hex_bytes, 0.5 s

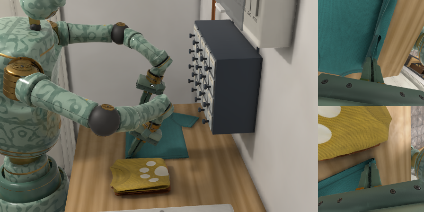R -104 852 1290, -50 86 -4, -86 -51 -6, 4. L -76 797 1562, -38 92 -2, -92 -38 -7, 3. Base. Camera 1631, 0 46 89, 100 1 0

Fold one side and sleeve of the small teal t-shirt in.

800800800800800800F0E7FDA807A99168077FBFFF800800800
